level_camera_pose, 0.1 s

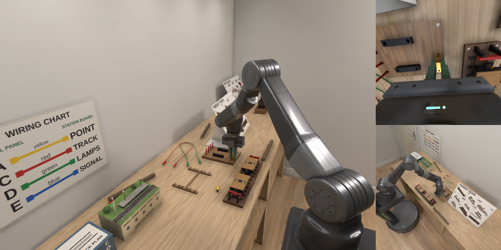R 212 618 1030, 0 100 0, 86 0 -52, 11. Base. Camera 651, -2 38 93, 100 6 0
R553655507500600500586500448011 B500500500

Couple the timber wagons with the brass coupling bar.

R554648503500600500586500448000
